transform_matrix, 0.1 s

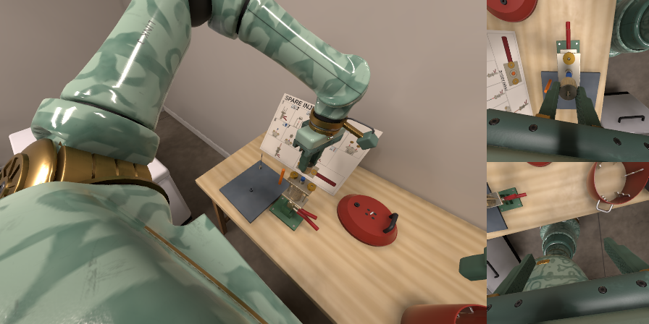R 306 -149 430, 0 0 -100, 0 -100 0, 110. L 444 138 292, 0 -1 -100, -97 25 0, 26. Base. Camera 118 56 622, 47 47 -75, 71 -70 0
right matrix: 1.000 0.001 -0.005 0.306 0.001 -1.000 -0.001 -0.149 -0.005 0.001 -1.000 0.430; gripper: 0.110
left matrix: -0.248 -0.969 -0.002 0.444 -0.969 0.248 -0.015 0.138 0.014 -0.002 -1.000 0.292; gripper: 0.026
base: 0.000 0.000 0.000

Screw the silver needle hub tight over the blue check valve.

left matrix: -0.248 -0.969 0.002 0.442 -0.969 0.248 -0.008 0.134 0.007 -0.004 -1.000 0.276; gripper: 0.021
